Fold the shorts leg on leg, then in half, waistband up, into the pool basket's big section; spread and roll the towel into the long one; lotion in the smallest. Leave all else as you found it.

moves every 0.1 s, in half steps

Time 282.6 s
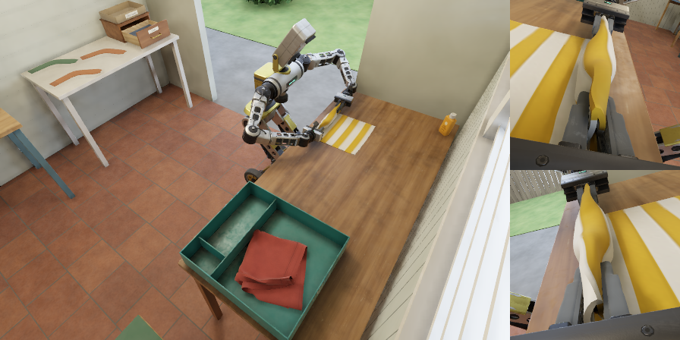C547 R584783593558526577580500440014e483750545 L612783630442526422420499559013e630751741

R500484500512502506500 L500484500502498513500
R502468499523504510500 L502470499504496525500
R502462496528504514500 L503464498505496529500
R503464498529506515500 L503464498506496531500
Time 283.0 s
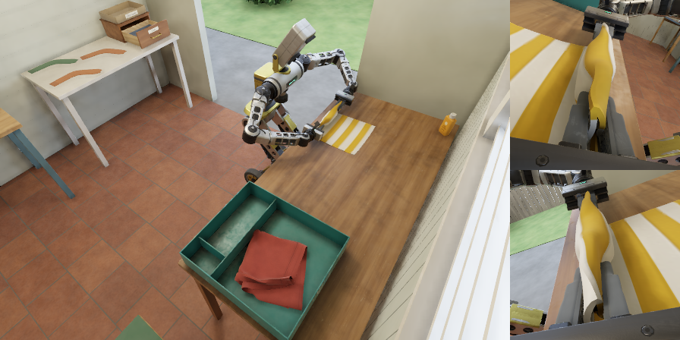C547 R585779593558521579579510439014e483750545 L612779630441521422419489558013e630751741

R503470498528506517500 L502470499509496531500
R503476498526504521500 L502476499513496530500
R503480498524504522500 L503478498515496529500
R503480498524504522500 L503480498515498529500
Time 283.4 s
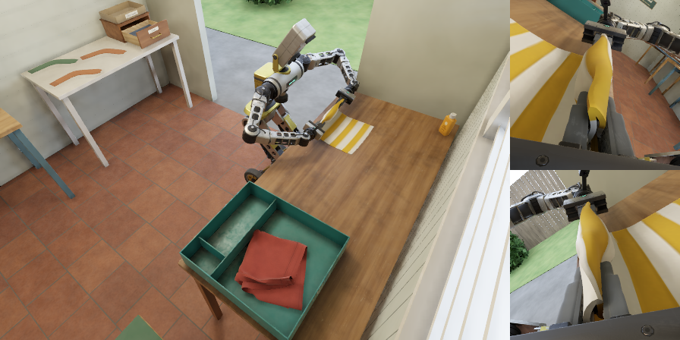C547 R585773592559513580574532441014e483749545 L613773629440513421422468554013e630750741

R503478498524502522500 L502480499513498530500
R503478498525502523500 L503480498513496530500
R502480499524504522500 L503478498515496529500
R502480496526504521500 L503478498515498529500
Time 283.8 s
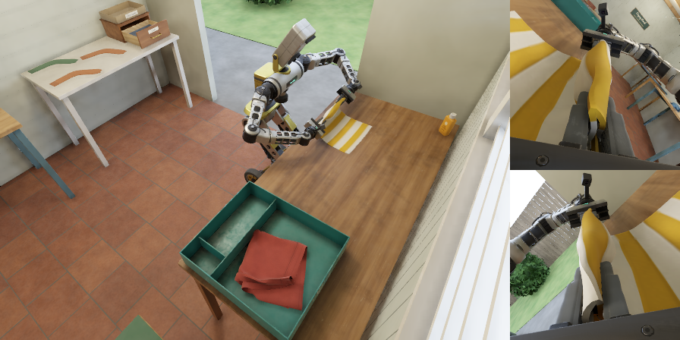C547 R586768592559508580566553447014e483748545 L613769629440508421430447548012e631749741

R502480496526502521500 L504480499515498529500
R503480498524502522500e503488498 L504482499515496529500e500490500
R503484498524502525500 L504486499515496529500e502488499
R505490496522502526500 L503490498517498530500
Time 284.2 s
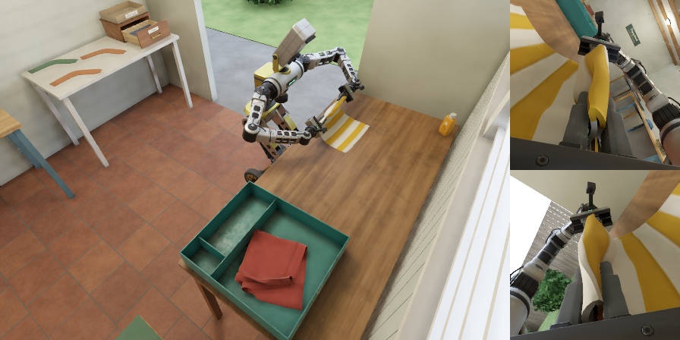C547 R587764591560503580553573458013e483747544 L614764628440503420444427539012e631747741

R505494496522502526500 L505494496519500528500
R505494496522500526500 L505494496519500528500
R504496495522500526500 L505496496519500528500
R504494495522500526500 L506494498519500528500
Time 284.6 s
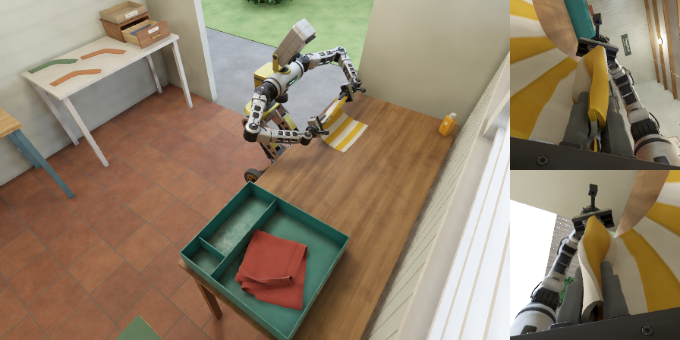C547 R588763590560501580538588470013e484746544 L615763627440502420461412528012e632746740

R505494496522502526500 L506492498519500528500
R505494496522502526500 L506494498519498528500
R504494495522500526500 L505496496519498528500
R504494495522500526500 L503494498519500528500
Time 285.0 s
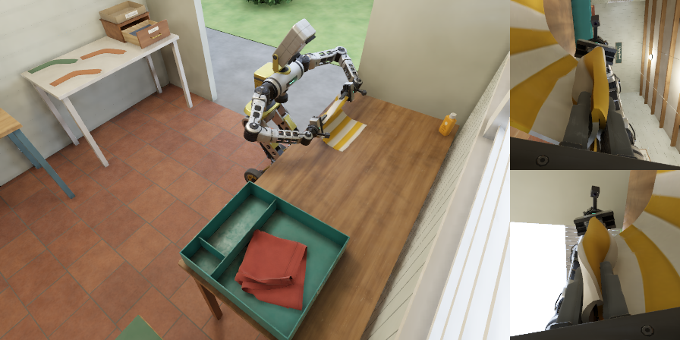C547 R588761590560500580521597485013e485745544 L616761627440500420480403515012e632746739

R505496496522500529500 L506496498520500530500
R505498496524500532500 L506498498523500530500
R505500496524500532500e506488498 L505500496524500532500
R504502495524500532500 L505500496524500532500
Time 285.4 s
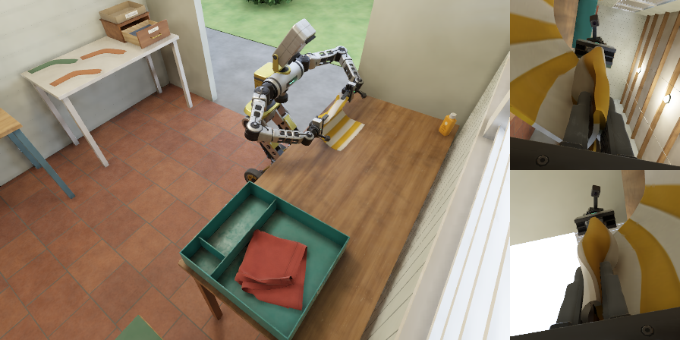C547 R590761589560499580499600501013e487744544 L617761626440500420501400499012e632745738

R505500496524500532500 L505500496524500532500
R505500496524500532500 L505502496524500532500
R505500496523500533500 L506500498524500532500
R505500496523500533500 L506500498524500532500e504488495
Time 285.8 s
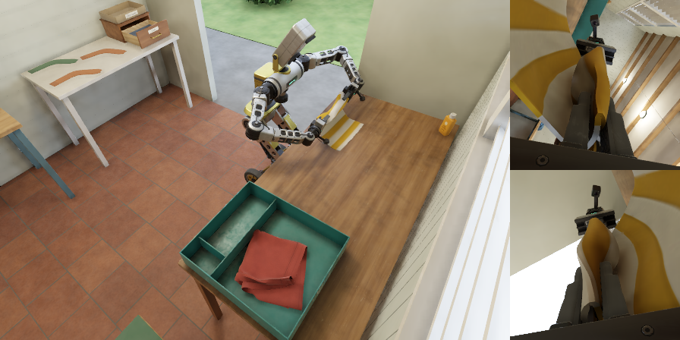C547 R591761588560500580476595518013e488742543 L618761625440500420524405482012e633743737

R505500496524500532500 L505500496524500532500
R504500495525500533500 L505500496524500532500
R504500495525500533500 L505500496524500532500
R505500496524500532500 L506500498524500532500
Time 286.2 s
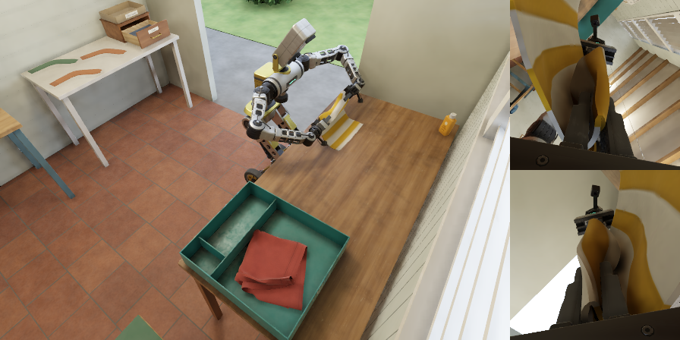C547 R592761587560500580455583534013e489741543 L619761624440500420545417466011e634742735

R506500495524500532500 L506500498524500532500
R506500495523500533500e507484500 L505500496524500532500e502496499
R505500496523500533500e510484500 L505500496524500532500e501486492
R505500496524500532500 L505500496524500532500
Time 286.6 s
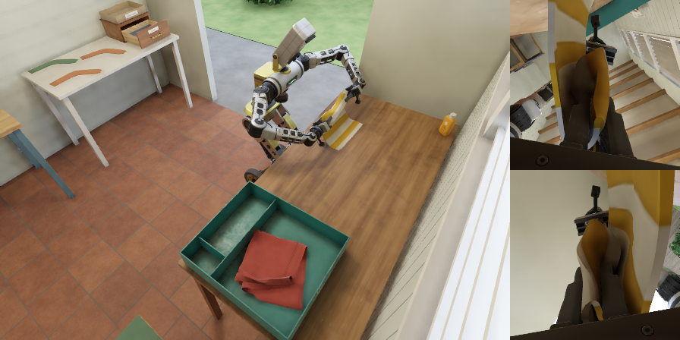C547 R593761587560500580438563546013e491738543 L620761624440500420562437454011e634740734

R504502495524500532500 L506500495524500532500
R505500496524500532500 L508500497524500532500
R505500496523500533500 L506500498524500532500
R505500496523502533500 L505500496524500532500
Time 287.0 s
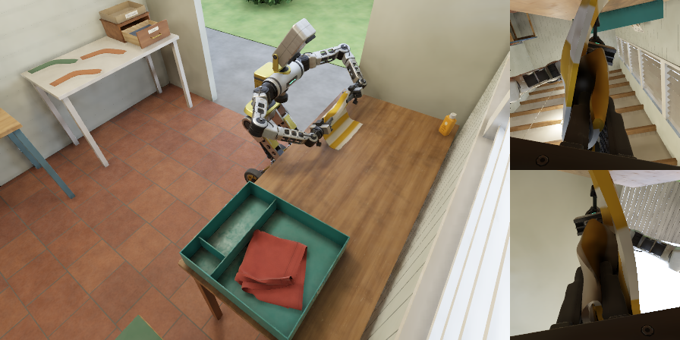C547 R594761586560500580426538555013e493737543 L622761623440500420574462445011e635738732

R504500495524502532500 L505500496524500532500
R505500496524500532500 L505500496524500532500
R505500496524500532500e516484501 L506500498524500532500
R505500496525500533500 L506500498524500532500
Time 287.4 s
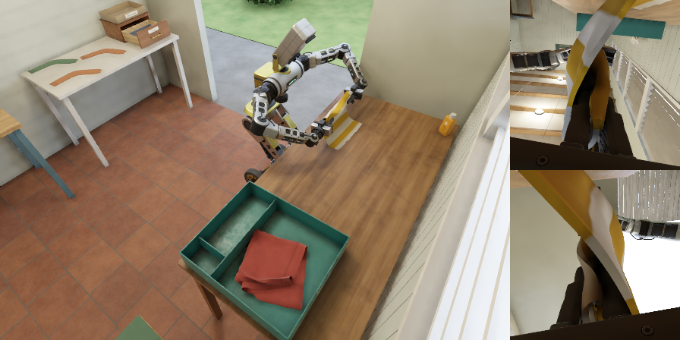C547 R595761585560500580421510560013e495735543 L623761622440500420580490440011e635736731

R505500496524500532500 L505500496523500530500
R504502495522500529500 L505500496522500529500e501488494
R504502495522500529500 L505502496522500529500
R505502496520500530500e504506499 L505502496522500529500
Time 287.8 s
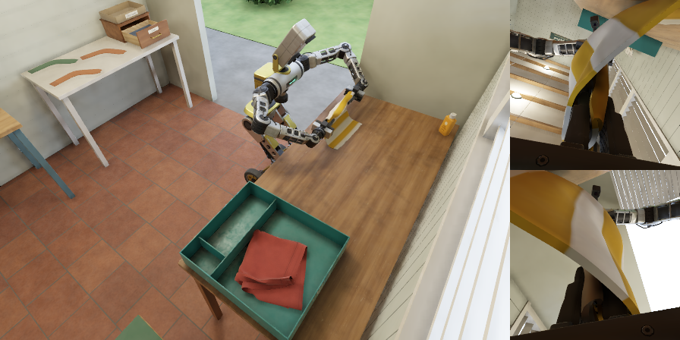C547 R596761584560500580421483559013e496733543 L624761621440500420579517441011e636735729

R505500496520500530500 L506502498520500530500
R504502495522500529500 L504502499522500529500
R505502496522500529500 L503502498522500529500
R505500496523500530500 L505500496522500529500e500502500
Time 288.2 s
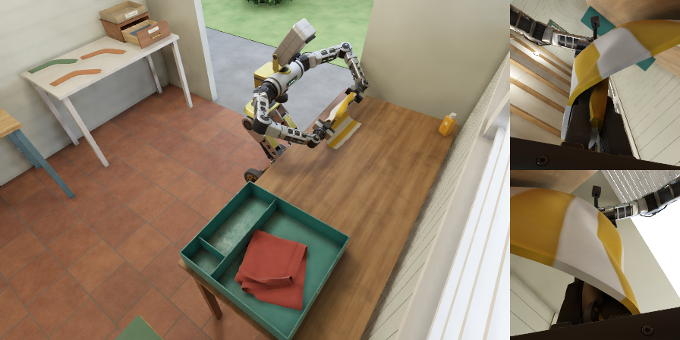C547 R597761583560501580428458555013e498733543 L624761621440500420573542446010e636733728

R503500498523500530500e507504500 L505502496522500529500
R503502498522500529500 L506502498522500529500
R504502495522500529500 L505500496521500527500
R505502496521500527500 L505502496519500526500
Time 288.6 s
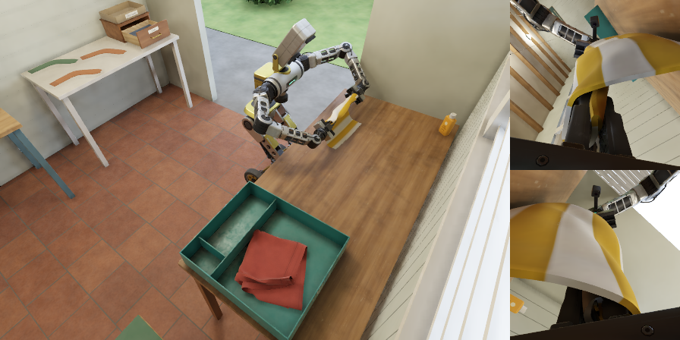C547 R598762583560500580439436546013e499733543 L626762620440500420561564455010e636733726

R503502498513500518500 L503500498512500516500
L500500500505500506495
hold
hold
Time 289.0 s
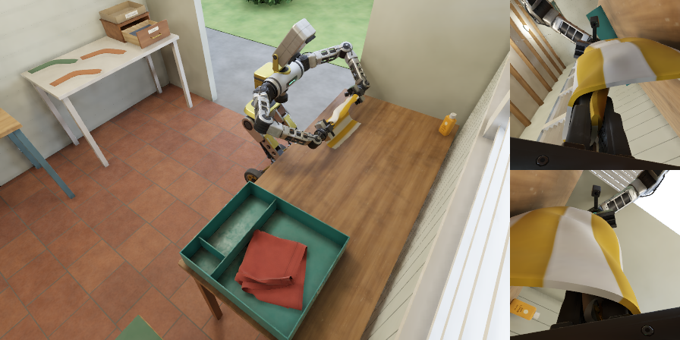C547 R598762582560500580443430543012e499733543 L626762620440501420557571458009e637732726

hold
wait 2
R500500497510500513500 L503500500507500512500
R502500496519500526500e502506499 L506500498517500525500e500506500
R505502496523500530500 L505502496522500529500e502512499
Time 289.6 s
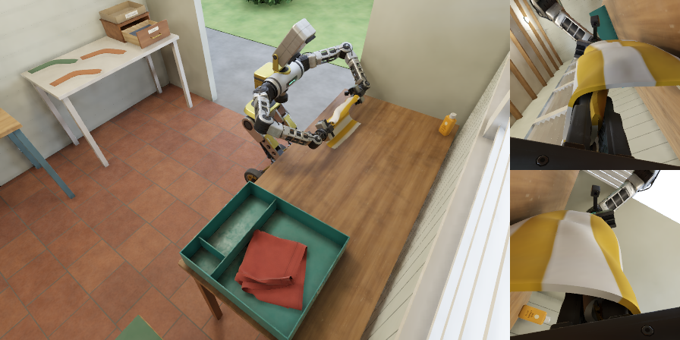C547 R599762582560500580452420536012e500733543 L626762619440500420548580464009e637733726

R505502496522500529500 L505502496522500529500
R505502496522500529500e507504500 L505502496521500527500
R505502496520500530500 L505504496521500527500e502502493
R504504495522500529500e507504500 L505504496522500529500
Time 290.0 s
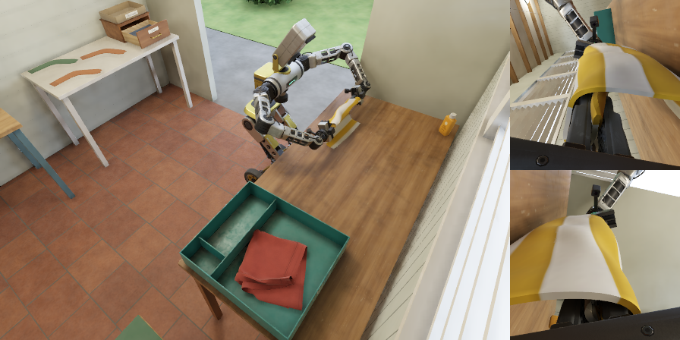C547 R600762581560501580468409525012e501733543 L627762618440500420533591476008e637733725

R503504498522498529500 L506504498522500529500
R502506496523500530500 L505504496522500529500
R505504496523500530500 L505502496519500528500
R505504496522500529500 L504504499519500528500
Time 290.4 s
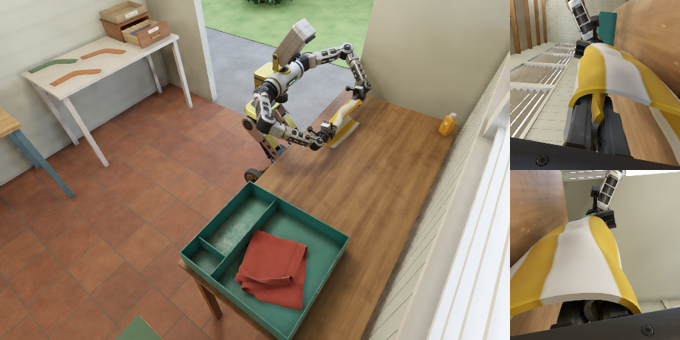C547 R601763581560500580491401507012e503733543 L628763618440500420510599493008e637733723

R505504496522500529500 L506504498522500529500
R504502495522500529500 L505502496522500529500
R504502495522500529500 L505504496521500527500
R505504496522500529500 L505506496521500527500
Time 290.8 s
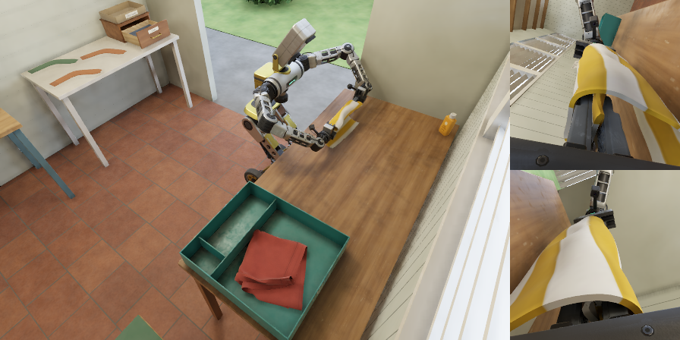C547 R602764580560500580509401494012e505732544 L629764617440500420492599507007e638732721

R503504498521500527500 L505504496521500527500
R502502499513500518500 L503502500513500518500
hold
hold
hold
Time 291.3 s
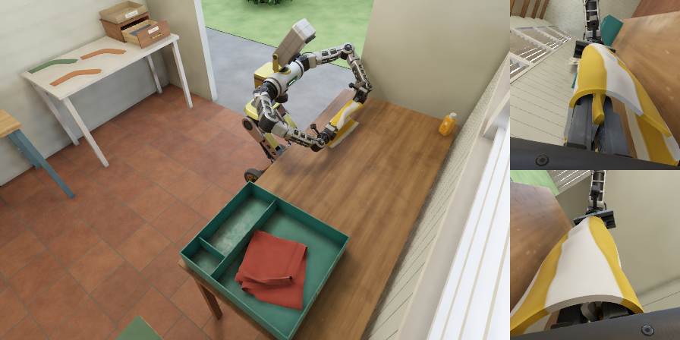C547 R602764580560500580521403485012e506731544 L630765617440500420479597516007e638731720

R492510503495500504500 L494510505505500496500
R484520509490500507500 L487520510507500492500
R482524513489500508500 L484524512508500491500
R484524512489498508500 L484524512511500492500
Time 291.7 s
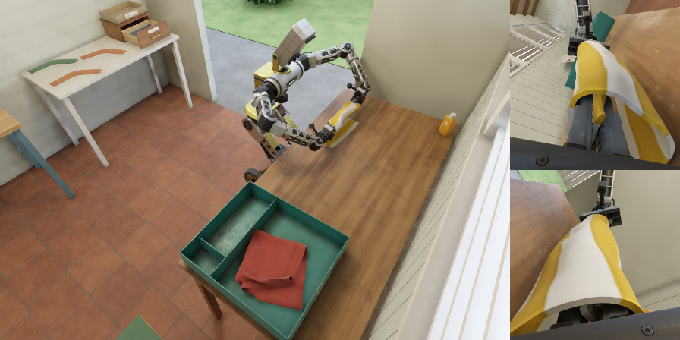C547 R600768581560506580524403490012e504730544 L627768618440506420484597520007e637730721

R484526512487498510500 L484524512513500490500
R484524512487500510500 L484524512510500490500
R484524512484500509500 L484524512510502487500
R484524512483498508500 L484524512512502486500
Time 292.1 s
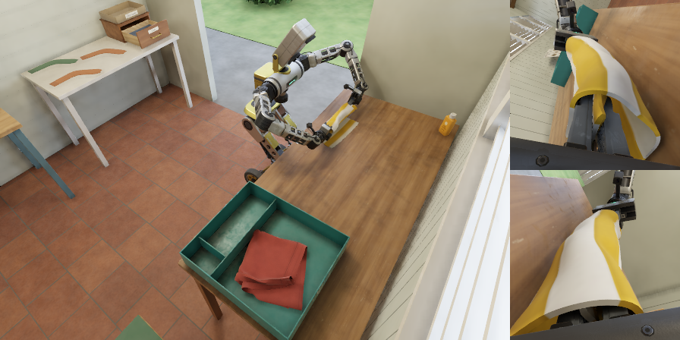C547 R596773584559517579529404499012e501728544 L624773621441517421491596527007e636728724

R482524513483498508500 L484522512512502486500
R484524512480498507500 L482522513512502486500
R484524512480496507500 L482522513511502484500
R482522513480496507500 L484524512512502483500
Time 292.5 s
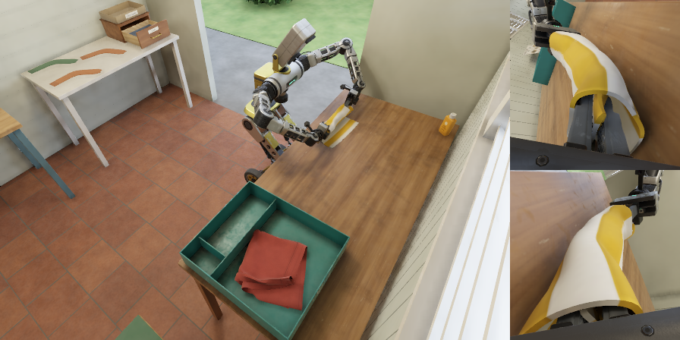C547 R593778586557528577533406510012e500725545 L621777623442528423500594534007e635725725

R482524513480498507500 L484524512512502483500
R484522509482498506500 L484522512512502486500
R491514504 L492514509
R496504501 L497504502502500496500
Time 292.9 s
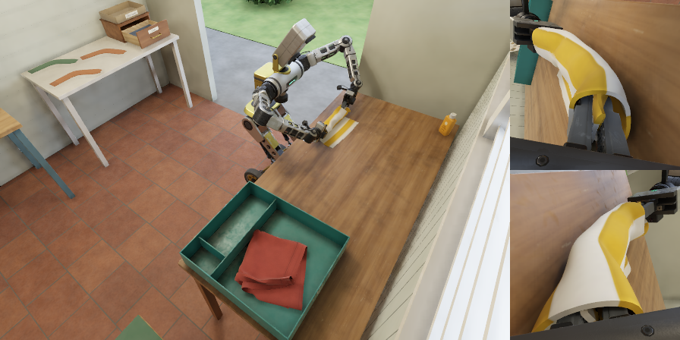C547 R590782589554540574537410522012e499722545 L617782626445540427511591541007e634722726

R500500500498500501500
R500500500
hold
hold
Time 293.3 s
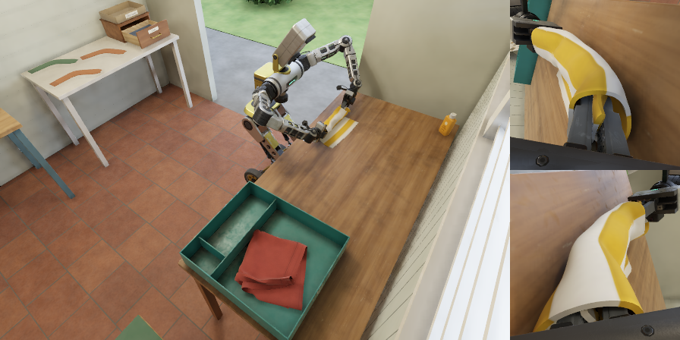C547 R590782589555540574537410522012e499722545 L617782626446540426511590541007e634721726

L501500502500502497510
L502500503500504497500
L501500502500502497500
R500500500496500501500 L500500500499502496500
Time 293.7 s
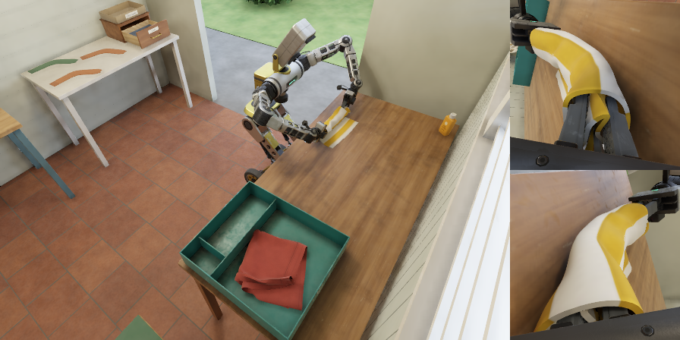C547 R590782589555540574537410522012e499722545 L617782626445541427513590541017e634721726

hold
hold
L505498506498502497500
L511496514496502495500
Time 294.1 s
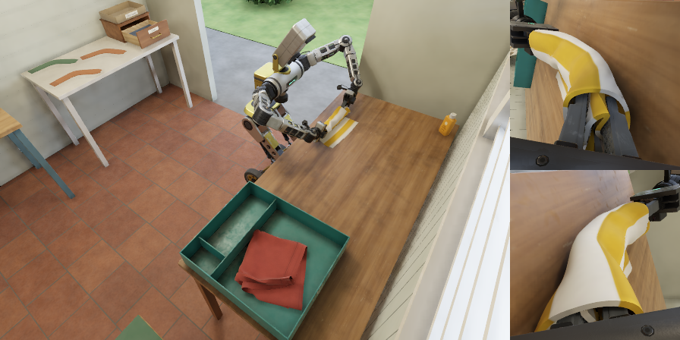C547 R590782589555541573537410523012e499721546 L618782627445542427516590539017e634721726

L514496519496502495500
L513496518499502496500
L513496518499502496500
L513496518499502496500
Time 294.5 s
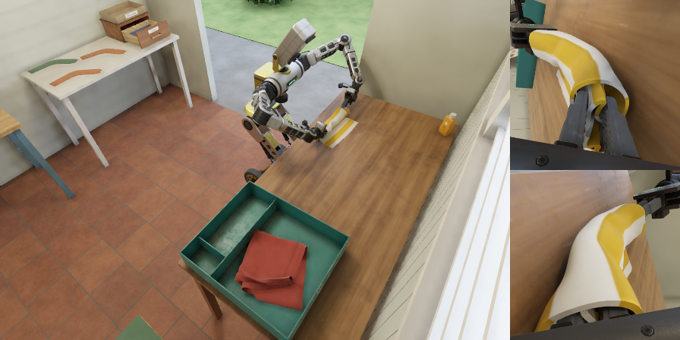C547 R590782589555541573537410523012e499721546 L621781630446542428520590538017e633721729

L512496519496504495500
L513496518496504495500
L516494521498504491500
L518492524499504488500
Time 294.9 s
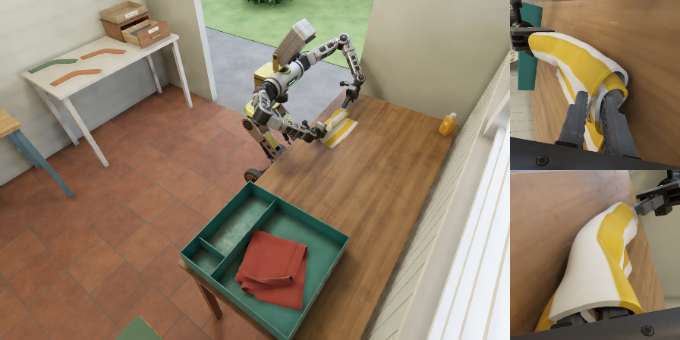C547 R590782589555541573537410523012e499721546 L624780634446544428525590536017e632721733

L519490526499504488500
L521490527499506488500
L519492526499506488500
L519492526499506488503e491512524
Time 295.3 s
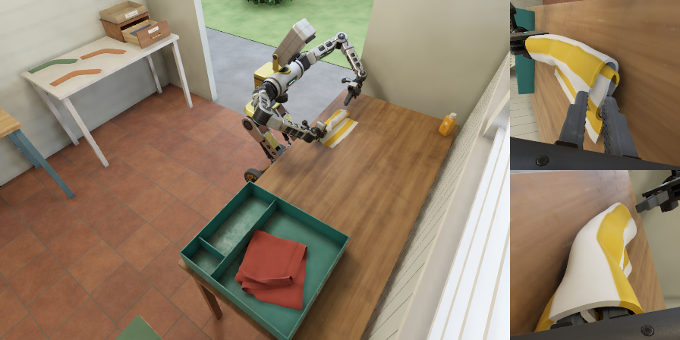C547 R590782589555541573537410523012e499721546 L628778641447548430535587533017e630722738

Re504494502 L519490526499506488500e491522527
L518492524500504490500e493520523
L511496514e495510514
L504498505499502498500
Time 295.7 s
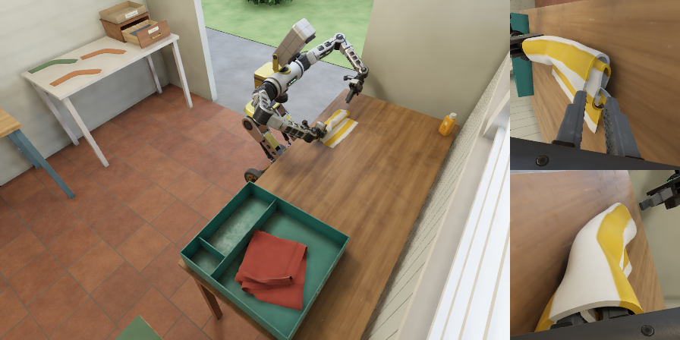C547 R590782589555541573537410523012e499721546 L632777645448551431541585532020e628725743

hold
hold
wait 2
L500500500478522471506e500528510
L500500500455542441513e501548514
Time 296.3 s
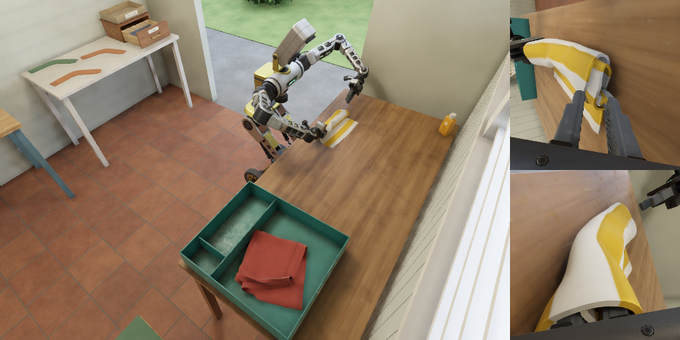C547 R590782589555541573537410523012e499721546 L632776645448550431544585529022e628728744

L501502502447550430500
L500500500447550430508
R499500498 L500500500447550430500
L500498500447552430507
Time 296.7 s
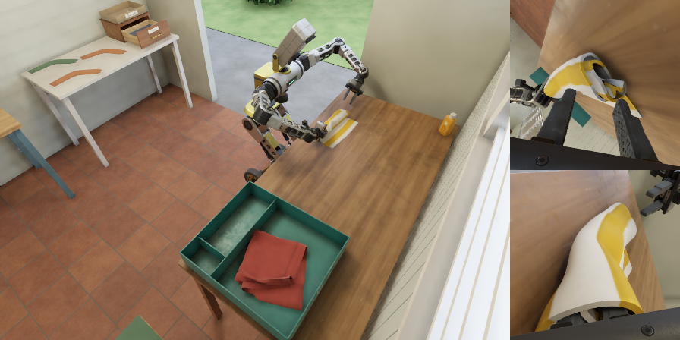C547 R590782589555541573537410523012e499721546 L632777645448550431584546470041e628734746

L500498500448552429500
L500500500447550430507
L500500500447550430500
L500500500447552430507
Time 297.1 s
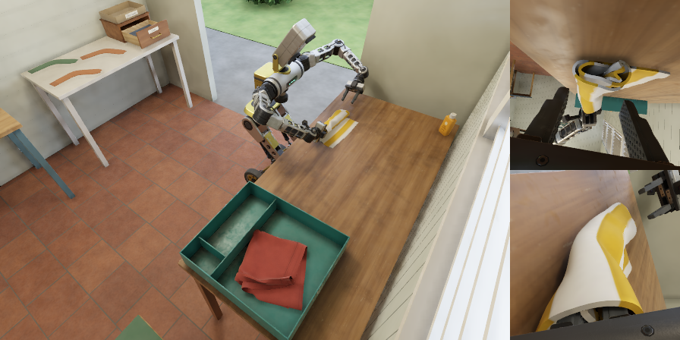C547 R590782589555541573537410523012e499721546 L632776645448550431572482433055e628737746

L500500500447552430500
L500500500447550430508e498500501
L500500500447550430500
L499500498446552428507
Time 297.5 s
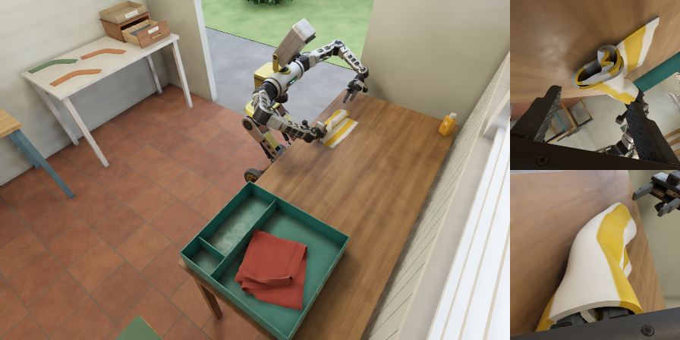C547 R590782589555541573537410523012e499721546 L632776645448550431521429433070e628738746

L500502500447552430500
L500500500447552430507
L500500500447550430500
L500500500447550430507
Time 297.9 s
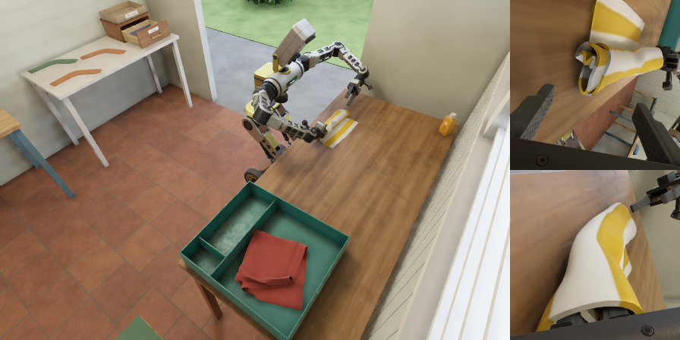C547 R590782589555541573537410523012e499721546 L632777645447550431465414464084e628740746

L500498500447552430500
L500500500447552430508
L500500500447552430500e501504502
L500500500447550430507
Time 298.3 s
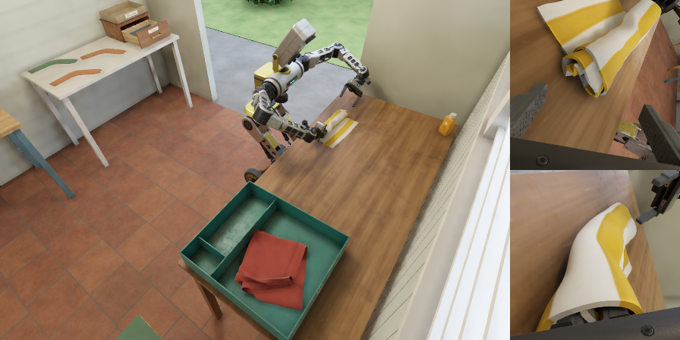C547 R590782589555541573537410523012e499721546 L632777645447550431418447524099e628742747

L500500500447550430500
L500502500450548435500
L500500500469530459500
L500498500488512484500
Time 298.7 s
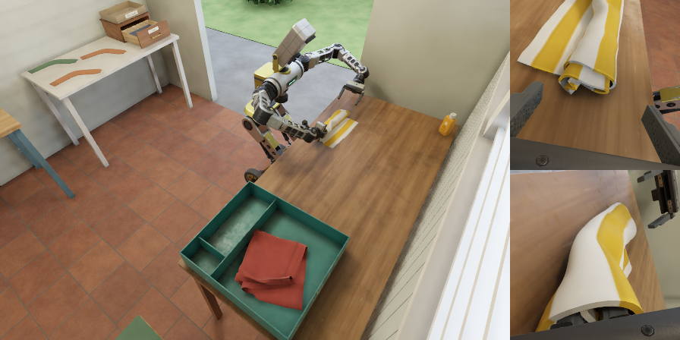C547 R590782589555541573537410523012e499721546 L632777645448550431420498560106e628743747

hold
hold
L493512488498498504500
L485522474493498508500
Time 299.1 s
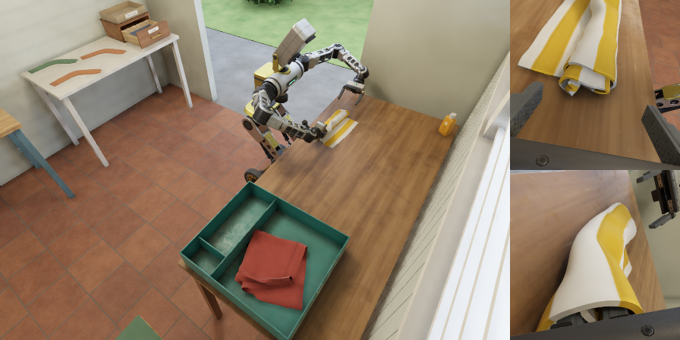C547 R590782589555541573537410523012e499721546 L631777645448550431420500561106e628743746

L483526468490498507500e511504484
L484524469490498507500e510508483
L484524469490500507500e511514479
L481526469492500506500
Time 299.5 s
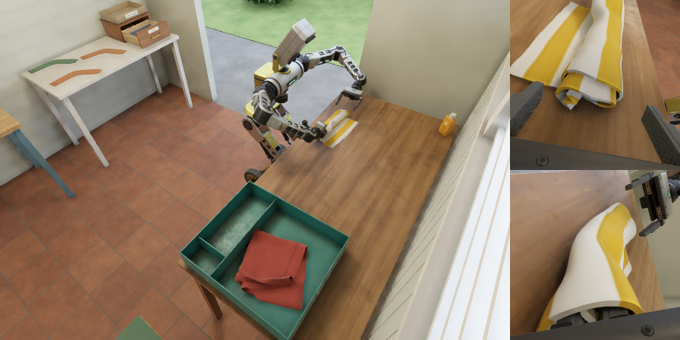C547 R590782589555541573537410523012e499721546 L627783637445541427420500560106e630746742

L481518469494498505500
L478512471
L478508471497500502500
L478508471
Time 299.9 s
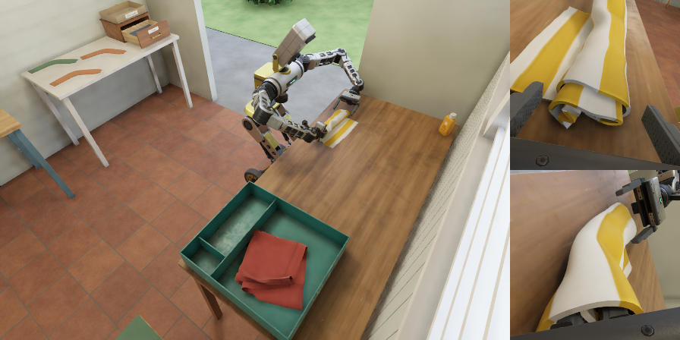C547 R590782589555541573537410523012e499721546 L623786631445538426420499559106e632748738

L477508470497500502500
L478508471497500502500
L478508471497500502500
L479508473
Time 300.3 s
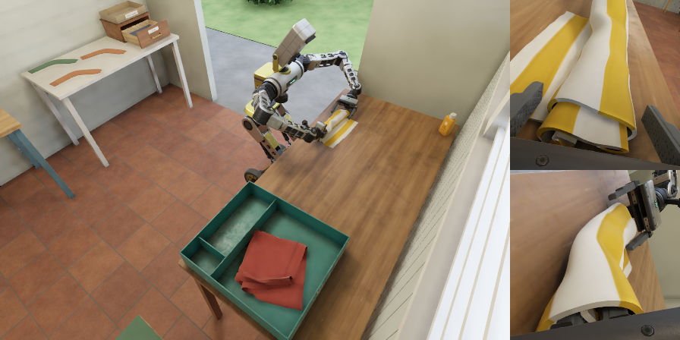C547 R590782589555541573537410523012e499721546 L618788624444535425420499560106e634751734

L487506482498500501500
hold
hold
L500498500500500500497
